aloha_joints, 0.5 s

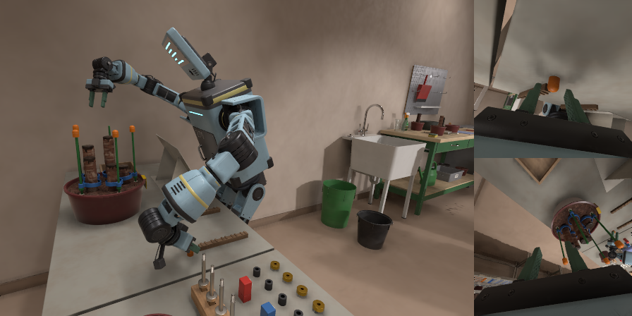R joints 144 50 -101 85 -60 83 -24, 554 -266 1202, 21 37 -91, -86 51 1, 46. L joints 99 61 -117 71 -56 90 -151, 346 452 791, -61 -36 -71, 50 -87 1, 46. Torso joints 445. Base. Camera 607 1177 1301, -49 -83 -25, -87 50 4
[1.727, 1.070, -2.040, 1.232, -0.985, 1.563, -2.644, 0.42, 2.510, 0.878, -1.761, 1.479, -1.054, 1.441, -0.411, 0.42, 0.445, 0.000, 0.000, 0.000]

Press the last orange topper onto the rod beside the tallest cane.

[1.703, 1.054, -2.038, 1.208, -0.985, 1.552, -2.654, 0.42, 2.510, 0.878, -1.761, 1.479, -1.053, 1.441, -0.411, 0.42, 0.445, 0.000, 0.000, 0.000]
